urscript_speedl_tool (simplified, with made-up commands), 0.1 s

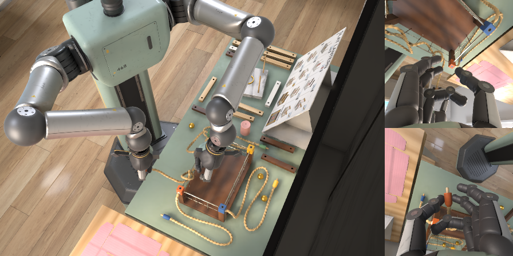R -245 1275 626, -10 99 5, -1 -5 100, 11, tips 0 -16 145, 23 24 147, 0 12 146, -23 -21 97. L -39 1226 592, -28 96 -2, 5 0 -100, 23, tips 0 21 145, 23 -24 147, 0 -19 147, -23 22 98. Base. Camera 1442, -5 85 52, 100 6 0

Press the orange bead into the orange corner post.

right: speedl(in_tool([-0.091, -0.082, -0.089, -0.01, -1.14, -0.81]), a=5)
right: rq_move(255)
right: set_thumb([0.000, 0.000, 0.000])
right: set_index([0.000, 0.000, 0.000])
right: set_middle([0.000, 0.000, 0.000])
right: set_ring([0.000, 0.000, 0.000])
left: speedl(in_tool([-0.003, 0.019, 0.000, 0.01, -0.08, 0.09]), a=5)
left: rq_move(207)
left: set_thumb([0.000, 0.000, 0.000])
left: set_index([0.000, 0.000, 0.000])
left: set_middle([0.000, 0.000, 0.000])
left: set_ring([0.000, 0.000, 0.000])
set_base([0.000, 0.000, 0.00])
